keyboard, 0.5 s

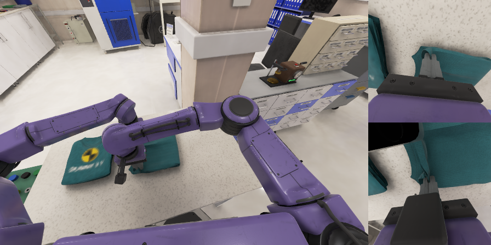R -185 503 190, 0 100 0, 97 0 22, 4. L -218 503 317, 0 100 0, 97 0 22, 3. Base. Head -5 50. Camera 540, 0 77 64, 100 0 0

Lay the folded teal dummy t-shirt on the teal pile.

R> a6 r11 s2 z24 L> a6 r11 s1 z25
